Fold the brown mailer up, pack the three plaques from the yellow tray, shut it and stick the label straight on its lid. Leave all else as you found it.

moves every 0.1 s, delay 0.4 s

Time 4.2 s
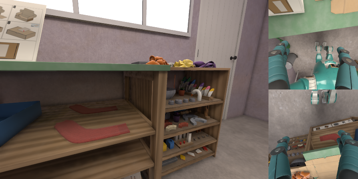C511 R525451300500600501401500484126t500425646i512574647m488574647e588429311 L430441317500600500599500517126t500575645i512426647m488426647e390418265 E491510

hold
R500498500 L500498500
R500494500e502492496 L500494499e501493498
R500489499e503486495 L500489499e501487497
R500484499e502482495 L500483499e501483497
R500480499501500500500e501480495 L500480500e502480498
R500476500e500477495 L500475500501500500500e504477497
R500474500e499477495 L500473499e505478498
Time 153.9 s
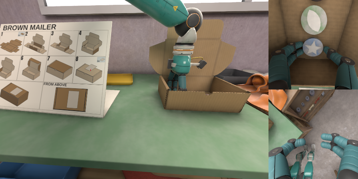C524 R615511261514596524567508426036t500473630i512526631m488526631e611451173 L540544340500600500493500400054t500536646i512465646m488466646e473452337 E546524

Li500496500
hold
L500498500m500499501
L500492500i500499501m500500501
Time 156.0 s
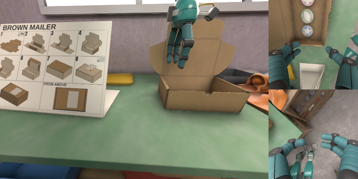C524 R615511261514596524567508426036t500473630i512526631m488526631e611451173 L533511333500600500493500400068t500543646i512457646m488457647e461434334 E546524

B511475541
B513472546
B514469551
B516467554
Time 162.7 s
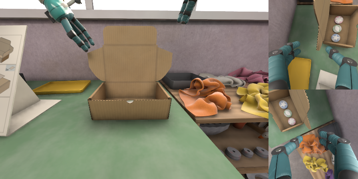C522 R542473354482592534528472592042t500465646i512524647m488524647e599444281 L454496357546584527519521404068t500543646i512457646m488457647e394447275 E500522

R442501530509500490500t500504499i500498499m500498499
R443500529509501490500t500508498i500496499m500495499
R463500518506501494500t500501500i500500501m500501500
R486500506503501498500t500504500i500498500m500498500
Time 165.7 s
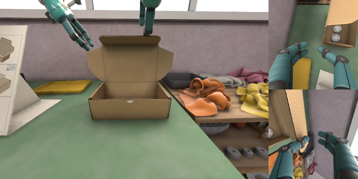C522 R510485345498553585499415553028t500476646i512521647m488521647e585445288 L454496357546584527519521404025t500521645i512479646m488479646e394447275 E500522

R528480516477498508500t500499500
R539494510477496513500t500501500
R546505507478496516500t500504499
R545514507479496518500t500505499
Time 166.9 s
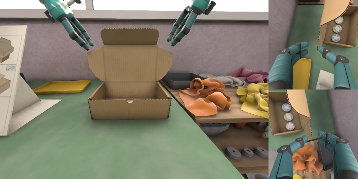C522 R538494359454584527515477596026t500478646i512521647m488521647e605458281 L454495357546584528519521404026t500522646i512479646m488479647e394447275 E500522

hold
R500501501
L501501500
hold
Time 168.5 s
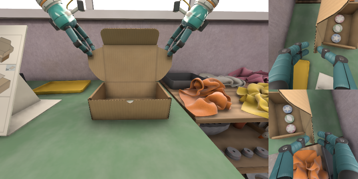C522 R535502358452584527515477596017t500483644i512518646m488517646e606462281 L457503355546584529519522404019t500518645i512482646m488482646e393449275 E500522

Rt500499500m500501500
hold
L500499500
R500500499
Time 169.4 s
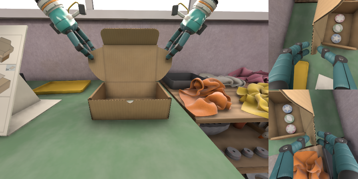C522 R535503358452583527515477596020t500481646i512518647m488518647e606462281 L458504355546584529519523405020t500519646i512482647m488482647e392449274 E500522

R500499498501502500500t500505500i500494500m500495500 L500500498501499500500t500495500i500506500m500506500
Rt500505500i500494500m500495500 L500500498501498500500t500495500i500506500m500506500
R500500498501501500500t500505500i500494500m500495500 L500500499501498500500t500495500i500506500m500506500
R500501497500504500500t500505500i500494500m500495500 L500500498500496500500t500495500i500506500m500506500e499493497
R498500491498515499500t500505500i500494500m500494500e506488494 L502500491498485500500t500495500i500506499m500506499
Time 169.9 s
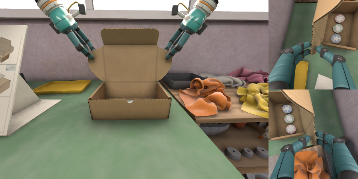C522 R535503357453583528517477596010t500486646i512513647m488513647e606462281 L458504355546584530520523405010t500515646i512487647m488487647e392449274 E500522

R496500485496527499500t500501500i500498499m500499500 L504500484496474500500t500497498i500503498m500504498
R494499482496532501500t500506497i500494497m500493497 L506500481496468498500t500491495i500507496m500509495
R492500482497533503500t500512493i500490494m500487493 L509501482497467497500t500486492i500510495m500515493
R490500483498533504500t500516491i500488494m500482491 L511501483497468496500t500485492i500511495m500517492
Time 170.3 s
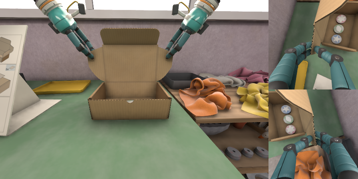C522 R535503356454583531522477595001t500491646i512508648m488509647e607461280 L458504354544583533526524406001t500510646i512492647m488492648e391448273 E500522

R488500484499533505500 L513501484498468495500t500486493
R486500487499532506500t500514493 L515501486498467494500
R484501490498533506500m500484493 L516502489498466493500
R483501493499534507500i500487494m500485494 L516503493499466493500
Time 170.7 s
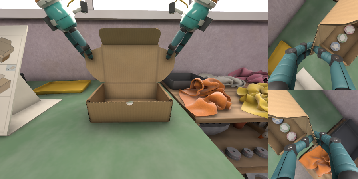C522 R533503348472584546568483572000t500493644i512506646m488510647e609454278 L460504346526584547571517431000t500508644i512494646m488491647e392437269 E500522

R482501494500534507500 L517503495500466494500
R482501496501534506500e467497517 L517503497500466494500e534494518
R482501498501534506500e463497517 L517503499501467494500e536494517
R487501499501523504500m500488495 L511503500501477496500
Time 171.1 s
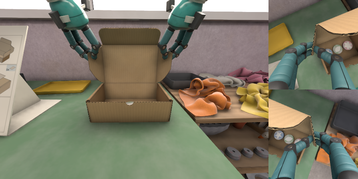C522 R528503344489584553595493532000t500493644i512507647m488508646e602452282 L466504341509583554596507473000t500508644i512494646m488493646e400433273 E500522

L505503500
Lm500513495
R498500501500500500500
R498501500 L501502501500500500500
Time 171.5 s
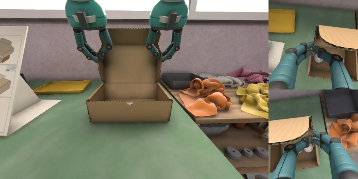C522 R522504342506583555599501488000t500492645i512507647m488507646e589451288 L472504340492583555599499516000t500508644i512494646m488493646e412431279 E500522

R498503492503500501500 L501505494503500500500
R499507481508500501500 L502509485507500499500
R499512476511499501500 L502514479510501499500
R499516476512499502500 L501518478512501499500
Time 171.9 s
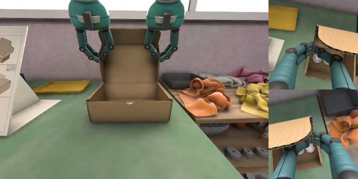C522 R522503342507583555599501486000t500492645i512507647m488507646e589451288 L472504340491583555598499518000t500508644i512494646m488493646e413431280 E500522

R499520479512499503500 L501522479512501498500
R499523481512498502500 L501525481512501498500
R499525483512498502500 L501527484512502498500
R499526486511498502500 L501528486511502498500e509525514
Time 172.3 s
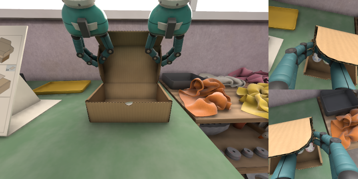C522 R522507335506576565599504487000t500492645i512507646m488507646e591453288 L472507333492576565598496517000t500508644i512494646m488493647e412431279 E500522

R499519492507498502500 L501521492507502499500m500514493
R499509498 L501510497
hold
hold
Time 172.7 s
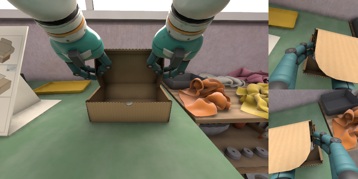C522 R522517326502561579599511490000t500492645i512507646m488508646e593463289 L473518325495561579598489514000t500508644i512494646m488493647e414441285 E500522

hold
R499501499499500499500t500510495i500491497m500491496
R499501498t500503499i500497499m500497499
R499501497t500499500i500501500m500501500
R500499495499499499500t500498500i500502500m500502500
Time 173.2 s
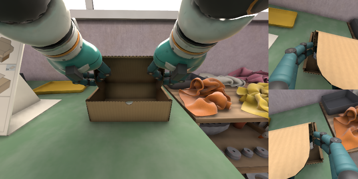C522 R522518326500559581599512491000t500492645i512507646m488508646e593465289 L473519324496558581599489513000t500508644i512494646m488493647e414443285 E500522

R504493488497494491500t500497500i500503500m500503500e499484499
R510486483494490485500t500496499i500504499m500504499
R524487488488492491500t500487500i500514499m500512499
R538492496483497501500t500481500i500520500m500519499
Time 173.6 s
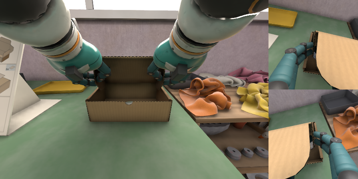C522 R522518325501559581599511491001t500491645i512509647m488509647e592465289 L473519324496559581599489513000t500508644i512494646m488493647e414443285 E500522

R541490502478503507500m500516500 Lm500515492
R534485505476508508500t500488500i500509500m500509500
R513479507479516507500t500492500i500503500e504479490
R495476507482524506500t500497500e480481510
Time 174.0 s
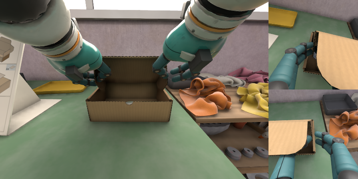C522 R529514319500568573600498501018t500482645i512517646m488517646e604454281 L473519324497559581599488513000t500508644i512494646m488493647e415443285 E500522

R486474506483528505500t500501500
R486476505484529504500
R484478506487529506500 L501501501500500500500i500509496
R480483506490529508500
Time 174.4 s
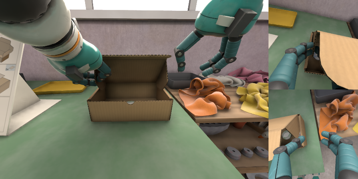C522 R540509320500586551599507488045t500468645i512530646m488530646e611448274 L473519324496559581599489513000t500508644i512494646m488493647e414443285 E500522

R475487506493529510500
R471490506495530511500
R469492507496530511500
R468492507497530511500e478496507
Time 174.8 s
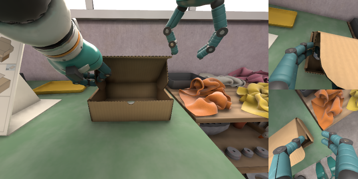C522 R534498322509596528584508447044t500468645i512530646m488530646e599442281 L473519324496559581599489513000t500508644i512494646m488493647e415443286 E500522

R467495505500528509500
R465500503502525507500 Lm500516491
R460506501504522504500
R461509500505519502500
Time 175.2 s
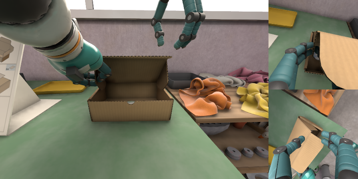C522 R520493325501599515546513412044t500468645i512530646m488530646e586441287 L473519324496558581599489513000t500508644i512494646m488493647e415443286 E500522

R471513499504513501500
R485516500502507500500
R495511500501503500500
R499504500
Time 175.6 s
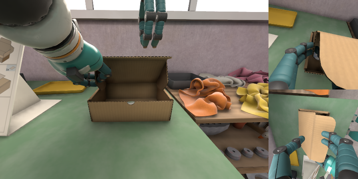C522 R504493326498598518511518402044t500468645i512530646m488530646e573440290 L473520324496558581599489513000t500508644i512494646m488493647e415443286 E500522

hold
hold
R501502501495499500500 Lt500493497i500505498m500508496
R502504501490499500500 L500500500t500499500i500501500m500501500
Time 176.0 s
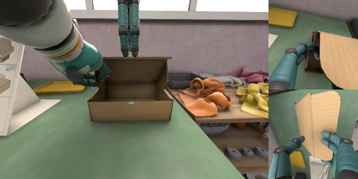C522 R498498325500598521501521402044t500468645i512530646m488530646e569442291 L473520324496558581599489513000t500508644i512494646m488493647e415443285 E500522

R503505501488499500500 L501500500t500502500i500499500m500499500
R503505501487499500500 L501498498499501501500t500503500i500497500m500498500
R502506501483500500500 L497492490497506509500t500504499i500496499m500497499
R500507502481500500500 L491486483494510515500t500509500i500491500m500491499
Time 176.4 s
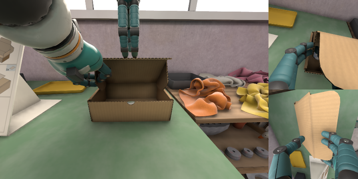C522 R498499326500599516501516401044t500468645i512530646m488530646e568443291 L473520324496558581599489513000t500508644i512494646m488492647e415443286 E500522

R499505501487500500500m500501501 L476487486489508508500t500513501i500488501m500488499
Rm500502501 L462491495483503498500t500514501m500491500e443478459
Ri500502501 L456493505477500492500t500510500
R500502500502500499500 L462493516475500490500i500498500m500499500
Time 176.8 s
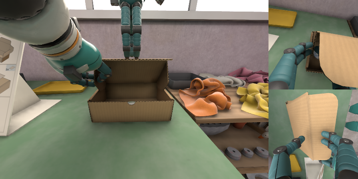C522 R499500326500600497502497400044t500468645i512529646m488529646e565447292 L473518322496560580599495509005t500511644i512491646m488489647e415441285 E500522

R501503500504500499500i500501500 L477498532477502488500
R501501501506500500500 L489504547481503487500t500496500
R501500501506500500500i500499499 L494508553483503488500t500494500
R501500501505500500500i500499500 L498509553484503489500
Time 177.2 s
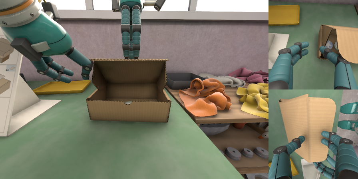C522 R499502326499599486502486401044t500468645i512530647m488529646e561449293 L459515319500577564600499502030t500526645i512480647m488479646e397432270 E500522

R500501501504500500500 L511510546487503490500
L525512538489503491500
R500500500501500500500m500499500 L535512533490503492500e537527534
R500500500 L539513530491503493500e542527531
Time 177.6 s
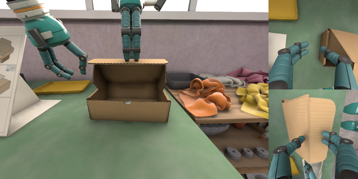C522 R499502326500600492502492400045t500468645i512530647m488531647e563448293 L452517336516591538598482502029t500525645i512479647m488479646e392435267 E500522

Rm500498499 L542514524493502494500e543527527
L544513518495502495500e542525521
L547515510497502496500e540521516
L548514503498501497500
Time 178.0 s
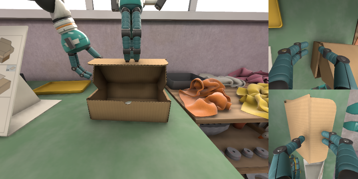C522 R499502326500600496502496400045t500468645i512530647m488532647e564448293 L461521353530593520595469502026t500523645i512479647m488479646e404446281 E500522

L548514500499500498500
Ri500501500 L543514498499500499500
L534510495
L522506493
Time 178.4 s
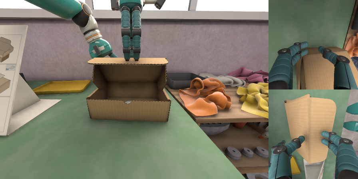C522 R499502326500600496502496400044t500468645i512530647m488530646e564447293 L483528361539592509592461501026t500522645i512479647m488479646e427458292 E500522

L510503495
hold
L501500499
Lm500501500
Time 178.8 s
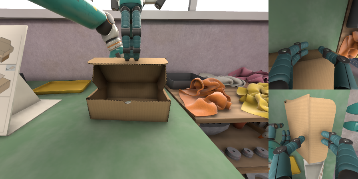C522 R499502326500600496502496400044t500468645i512530646m488530646e564447293 L500533359540591508592460502026t500522645i512479647m488479646e437462294 E500522

R500501500501501500500
R498503500506504500500i500499500
R497505500511508500500
R498507499514506499500
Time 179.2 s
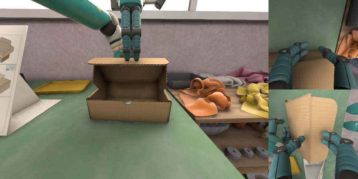C522 R499502326500600496502496400045t500468645i512531647m488530646e564447293 L501533358540591508592460502027t500522645i512479647m488478646e437462294 E500522

R499510499516503499500i500499500
R499515498517501499500i500499500m500500501
R500520496517500499500
R500522494517500499500
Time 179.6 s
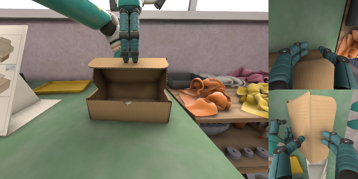C522 R498503326500600507494507400045t500468645i512531647m488530646e567446292 L501533358540591508592460502027t500522645i512479647m488479646e437462294 E500522

R500522493517500499500i500498500e498499500
R500521492517500499500
R500519492516500499500m500498500 Lm500501501
R500512496510500499500
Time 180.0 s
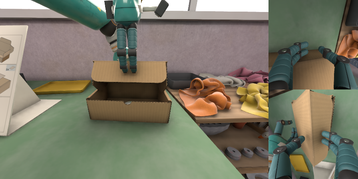C522 R498510325502595531494531405046t500468645i512531647m488531647e569445292 L501533358540591508591460502026t500523645i512479647m488479646e437462294 E500522

Rm500498500
Ri500497500
Rm500498500 Lm500502499
hold
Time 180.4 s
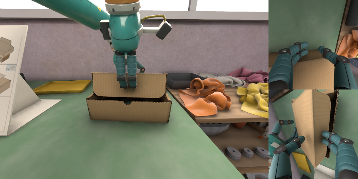C522 R498517321503586551494551414045t500468645i512531647m488531647e567445292 L501533358540591508592460502027t500523645i512479647m488479647e437462294 E500522

Rm500498500
R500504501
R500511499500501500500
R500514497496501500500m500498500
R500510497489500500500
R500506498484500501500
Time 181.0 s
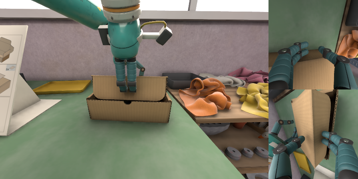C522 R498518321503585552495552415045t500468645i512530647m488530647e567445292 L501533358540591508592460501026t500523645i512479647m488480647e437462294 E500522

R500505498482500501500 Lm500500499
R500506497481500501500i500501500m500501500
R500506497481500501500t500502500i500502500
R500506498480500501500 Lm500499500
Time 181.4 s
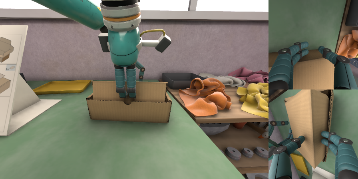C522 R498522319503589546494546411043t500468645i512529647m488529647e567448293 L501533358540591508592460501026t500523645i512479647m488480647e437462294 E500522

R500506499480500501500m500501500
R500507499481500502500t500503500 Lm500499501
R500509499484500502500
R500510499487500501500t500503500
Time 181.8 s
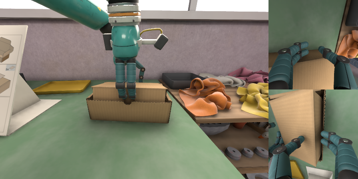C522 R497524318501598518493518402045t500467645i512529647m488529647e568453294 L501533358540591508592460502026t500523645i512479647m488480646e437462294 E500522

Rt500503500
hold
hold
hold
